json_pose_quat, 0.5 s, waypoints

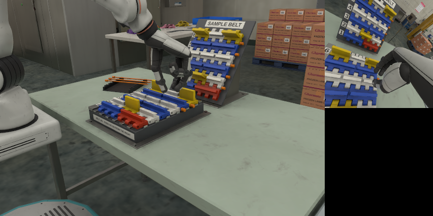R 460 -382 127, 0 0 -100, 95 -33 0, 21, tips 21 45 177, 34 87 178, 9 88 178, -14 57 94, -30 55 85. Base. Camera -164 -1003 402, 64 68 -37, 72 -69 -3
{"arm": {"position": [0.460, -0.382, 0.127], "rotation": [0.003, -0.814, -0.581, 0.000], "gripper": 0.021, "thumb": [0.021, 0.045, 0.177], "index": [0.034, 0.087, 0.178], "middle": [0.009, 0.088, 0.178], "ring": [-0.014, 0.057, 0.094], "little": [-0.030, 0.055, 0.085]}, "base": [0.000, 0.000, 0.000]}

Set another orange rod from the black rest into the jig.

{"arm": {"position": [0.471, -0.273, 0.119], "rotation": [0.005, -0.944, -0.329, 0.004], "thumb": [0.021, 0.045, 0.176], "index": [0.034, 0.088, 0.178], "middle": [0.009, 0.087, 0.178], "ring": [-0.014, 0.057, 0.093]}}
